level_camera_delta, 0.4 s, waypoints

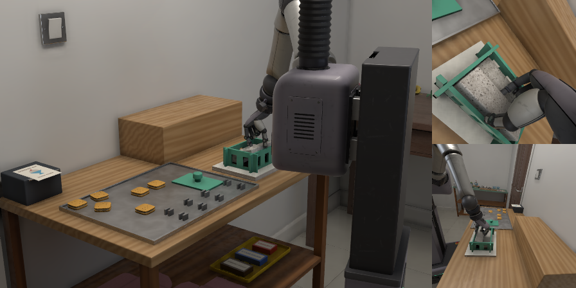R 123 547 1737, 19 97 -17, -76 26 60, 25, tips 13 13 105, 12 64 106, 6 38 53, -8 36 46. Base. Camera 1421, 0 30 95, 100 1 0

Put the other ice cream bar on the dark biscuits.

R493478496500495500507t500496500i500505500m500500502r500500502
